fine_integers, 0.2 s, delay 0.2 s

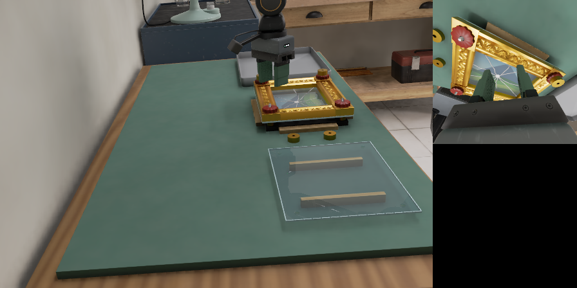R 569 92 112, 0 1 -100, 80 -59 0, 44. Base. Camera 362 1163 448, 30 -86 -42, -95 -29 -8
56890,9242,11176,-27976,-14131,-53,4373,0,0,0

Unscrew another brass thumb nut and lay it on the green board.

60833,858,11093,-30814,-6207,-102,4373,12,0,-1
